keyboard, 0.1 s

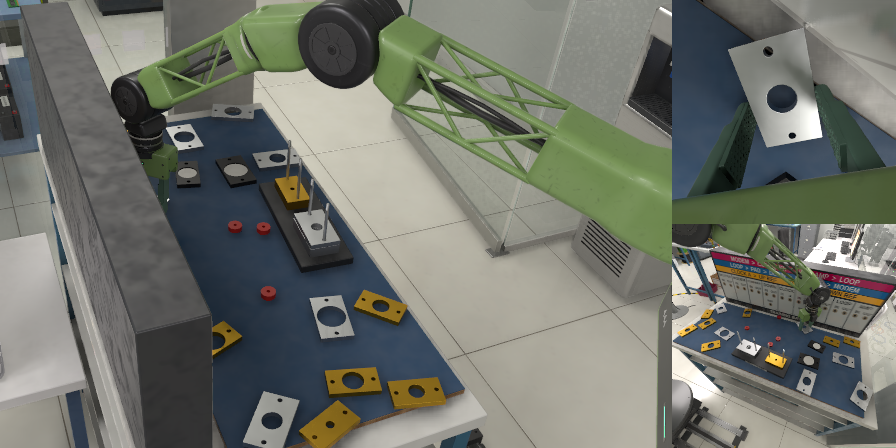R -284 952 1226, -2 100 -8, -96 0 29, 58. Base. Camera 973, 6 62 79, 100 -9 0

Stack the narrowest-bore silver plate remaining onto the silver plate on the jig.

> r7 w1 x10
